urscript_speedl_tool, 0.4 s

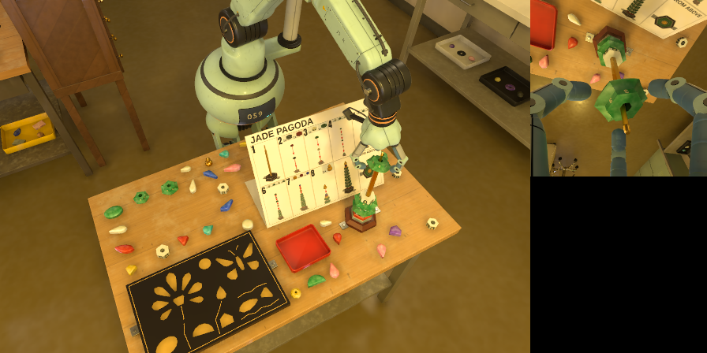R 272 747 618, 15 99 1, 94 -15 30, 68, tips 0 -40 142, 38 21 144, -38 22 144. Base. Camera 1029, -1 79 61, 100 2 0

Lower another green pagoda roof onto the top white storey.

speedl(in_tool([0.004, -0.020, 0.008, -0.45, -0.13, 0.52]), a=5)
rq_move(115)
set_thumb([0.000, -0.004, 0.002])
set_index([0.000, 0.000, 0.000])
set_middle([0.000, 0.000, 0.000])
set_base([0.000, 0.000, 0.000])
